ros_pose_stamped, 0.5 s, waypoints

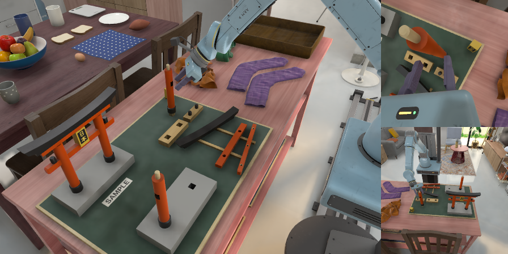R 711 73 154, 58 41 -71, 57 -82 -1, 45. Base. Camera 232 748 660, 41 -63 -66, -85 -52 -3
pose: {position: {x: 0.7112, y: 0.0731, z: 0.1537}, orientation: {x: -0.882, y: -0.275, z: -0.363, w: 0.118}}
gripper: {position: 0.0448}
base: {forward: 0.0000, left: 0.0000, turn_left: 0.000}

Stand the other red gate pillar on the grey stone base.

pose: {position: {x: 0.7366, y: 0.0971, z: 0.1181}, orientation: {x: -0.882, y: -0.274, z: -0.365, w: 0.114}}
gripper: {position: 0.0339}
base: {forward: 0.0000, left: -0.0002, turn_left: 0.000}
